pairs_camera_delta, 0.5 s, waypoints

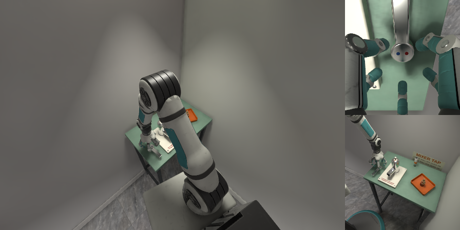R -166 214 914, 1 68 73, -98 -13 13, 75, tips 0 -46 147, 43 -14 146, 27 37 147, -27 37 147, -43 -14 147. Base. Head -26 47. Camera 887, 0 -68 -74

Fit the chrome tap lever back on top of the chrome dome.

position x=+0 y=+29 z=+33 rotation rx=+0.1 ry=-1.1 rz=-1.0 grip=-1 thumb thumb_x=+0 thumb_y=+0 thumb_z=+0 index index_x=+0 index_y=+0 index_z=+0 middle middle_x=+0 middle_y=+0 middle_z=+0 ring ring_x=+0 ring_y=+0 ring_z=+0 little little_x=+0 little_y=+0 little_z=+0 | base forward=+0 left=+0 turn_left=+0.0
